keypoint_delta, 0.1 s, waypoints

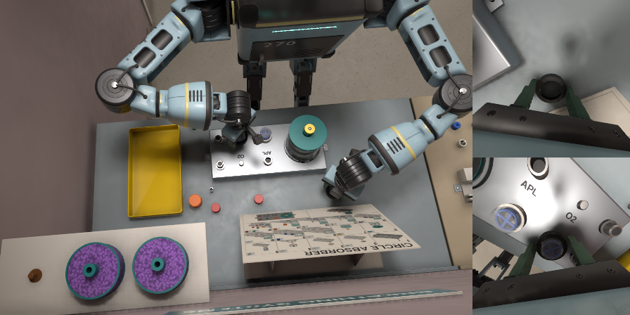R -16 1067 416, 0 100 0, -59 0 -80, 65. L 290 1119 248, 1 100 0, 81 -1 -58, 54. Base. Camera 1133, -2 95 31, 100 2 0

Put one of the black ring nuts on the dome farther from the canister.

R500500500429500514572500486 L500499500494501505505500498 B500500500
